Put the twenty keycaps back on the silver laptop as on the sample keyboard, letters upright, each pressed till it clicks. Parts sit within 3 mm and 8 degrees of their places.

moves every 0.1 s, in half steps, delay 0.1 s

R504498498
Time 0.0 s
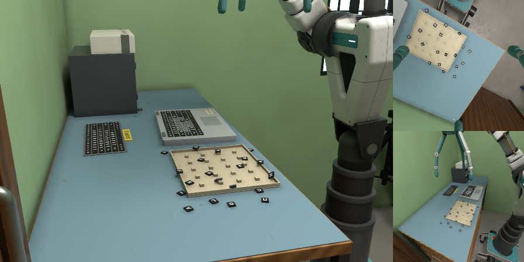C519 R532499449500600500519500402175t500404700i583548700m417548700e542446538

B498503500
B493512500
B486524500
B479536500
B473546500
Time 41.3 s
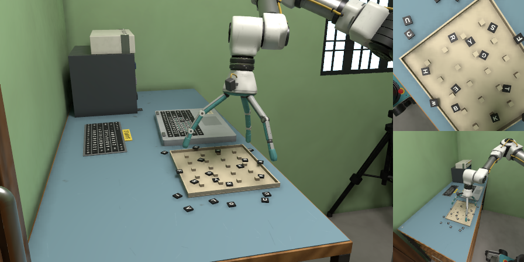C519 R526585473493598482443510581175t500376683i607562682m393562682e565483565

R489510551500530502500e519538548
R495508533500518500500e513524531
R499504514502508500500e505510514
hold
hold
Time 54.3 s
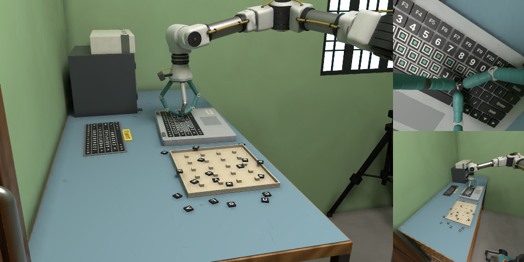C519 R490596571500600500481500598013t500489666i513507667m488506667e579506591

hold
hold
hold
R502504498498502500500
R502512496498504500500
R502516496
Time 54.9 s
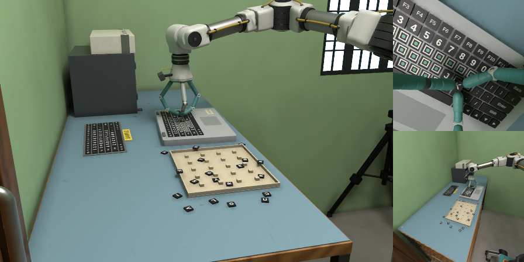C519 R490597571500600500482500598013t500489666i513507667m488506667e579506591

R502512496t500501500i496499498m503498498
Ri499500500m501499500
Rt500499500i501500500m500501500
Rt500498500i502501500m499501500
Rt500497500i502501500m498501500
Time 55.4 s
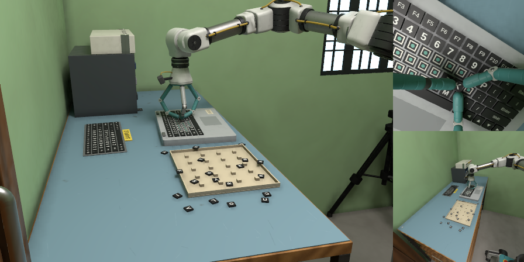C519 R490599571500600499483501599014t500488666i513507667m488507668e579507591

Rt500497500
Rt500497501m498501500
Ri500501500m499501500
hold
R504490498
R504484496
R504484496t500499500
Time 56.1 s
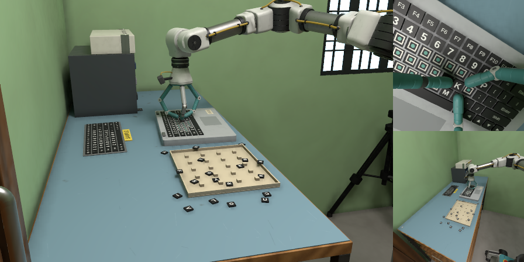C519 R490599571500600499483501599020t500484667i514508667m485508668e579507591

hold
hold
hold
Rt500502500i498499500m503499500
R502498500t500505500i496497500m505498500
R502500500m504497500
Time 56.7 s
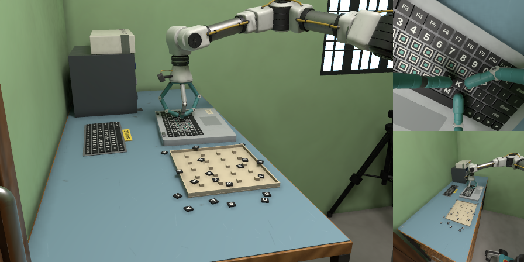C519 R490597570500600499483501599020t500484667i514508667m486508668e579507591

Rt500505500i496498500m504497500
R504504498t500505500i496498500m504497500
R504508498t500505500i496498500m505498500
R504514498500504500500t500505500i496498500m505498500
R504516498500506500500t500505500i496498500m505498500
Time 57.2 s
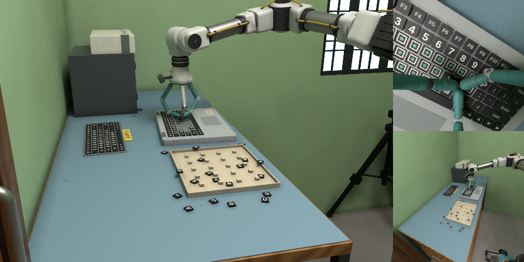C519 R490598571500600499483501599003t500492667i507504667m493504668e579507591

R504518498500508500500i496497500
R506524499500508500500t500501499i497498498m503497498
R506524501500506498500t500503498i495496497m506496497
hold
Rm505496499
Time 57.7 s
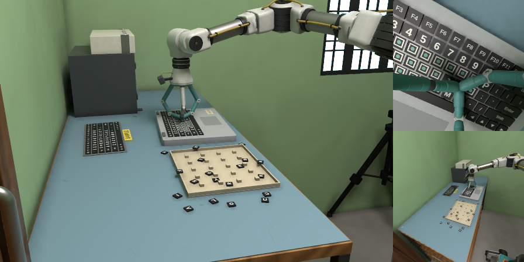C519 R490599570499600499487501599000t500495666i506504667m495504666e579508591

hold
hold
R504496502
R506476495500498498500e500488500
R513464471500478498500t500499501i499499500m501499500e504484498
R522456436500452500500t500492501i505503500m494503500e502482498
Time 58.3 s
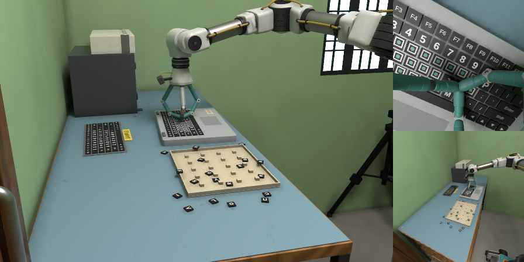C519 R490599570500600499488501599000t500495666i506503667m496503667e578508591

R535466396500420502500t500488501i510506500m489506500e498488496
R540482370502400502500t500490501m490506501e487488487
R543492353500388500500t500495500e478492480
R546496347500386500500m498501500e469490471
R546498349500386498500e465490465
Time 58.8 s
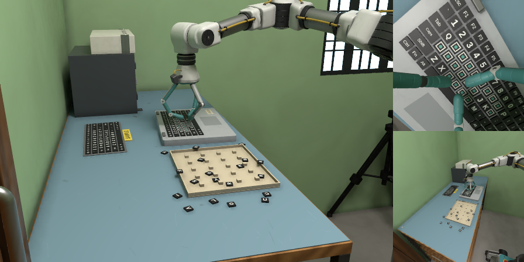C519 R496594550500600500437500577023t500482668i515509667m485509668e578504590

R546498349500384500500e460490460
R544498349500384500500e453490450
R544498349498384498500e453490446
R544498349498384498500e448490437
R544498349498384498500e448494433
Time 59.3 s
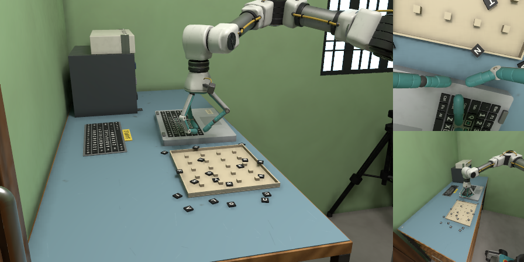C519 R505594517500600501400500502024t500482667i516509667m484509667e569501580

R546498351500384500500e447494427
R546498351498384500500e448498418
R544498351498386500500e450496412
R544498349498386500500e451496404
R544496349500384500500
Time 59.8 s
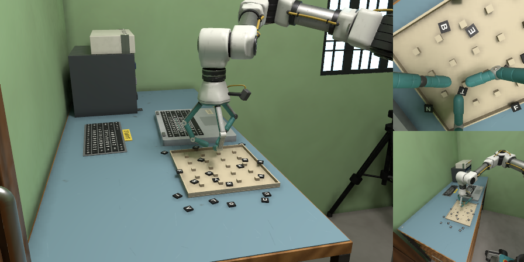C519 R515594485500600501434500425024t500482667i516509667m484509667e557499563

R545500353500388500500
R537514378500406500500
R528526409498430500500
R515526450498460500500
hold
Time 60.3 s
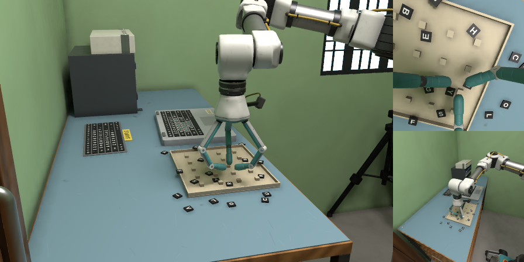C519 R523596456500600501504501400024t500482667i516509667m484509667e548500541

R504502496
hold
R504498500500500500500
R502500498
R495512494500504500500e497504492
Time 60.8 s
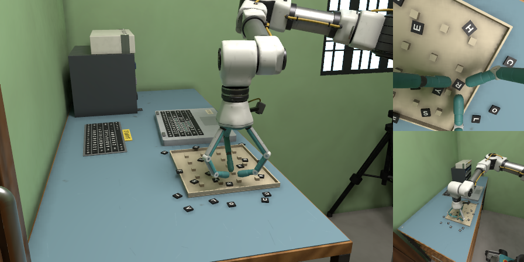C519 R523598454500600500512500401024t500482667i516509667m484509667e548502540

R489526493500508500500
R491530493
R495526494
R502514498
hold
